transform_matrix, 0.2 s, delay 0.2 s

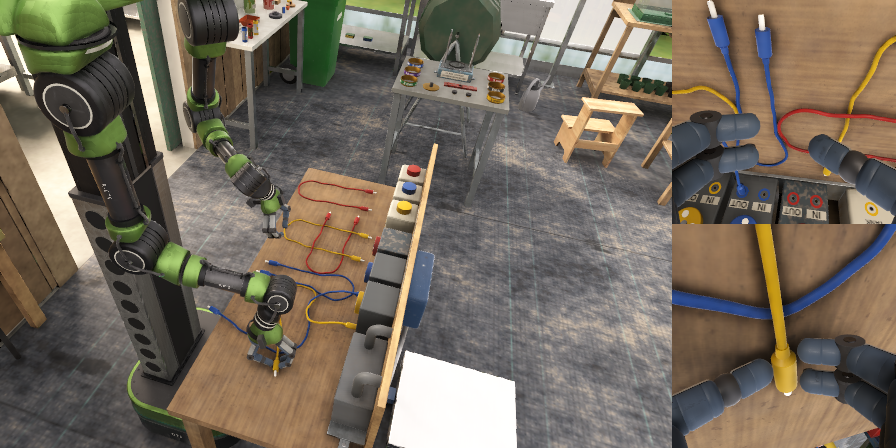R 421 -232 824, 34 -18 -92, 93 25 29, 16, tips 0 -16 127, 12 17 130, -12 17 131. L 299 143 940, 34 -12 -93, 10 99 -10, 31, tips 0 25 129, 12 -23 130, -12 -23 130. Base. Camera 654 -804 1895, -14 73 -67, 96 26 8
right matrix: -0.175 0.926 0.335 0.421 0.952 0.246 -0.182 -0.232 -0.251 0.287 -0.924 0.824; gripper: 0.016; thumb: 0.000 -0.016 0.127; index: 0.012 0.017 0.130; middle: -0.012 0.017 0.131
left matrix: -0.935 0.100 0.341 0.299 0.061 0.990 -0.124 0.143 -0.350 -0.095 -0.932 0.940; gripper: 0.031; thumb: 0.000 0.025 0.129; index: 0.012 -0.023 0.130; middle: -0.012 -0.023 0.130
base: 0.000 0.000 0.000

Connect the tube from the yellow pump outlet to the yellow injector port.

right matrix: -0.174 0.925 0.337 0.421 0.953 0.245 -0.180 -0.231 -0.250 0.289 -0.924 0.816; gripper: 0.000; thumb: 0.000 -0.009 0.125; index: 0.012 0.009 0.128; middle: -0.012 0.009 0.128
left matrix: -0.935 0.100 0.339 0.299 0.061 0.990 -0.124 0.142 -0.348 -0.095 -0.933 0.940; thumb: 0.000 0.024 0.129
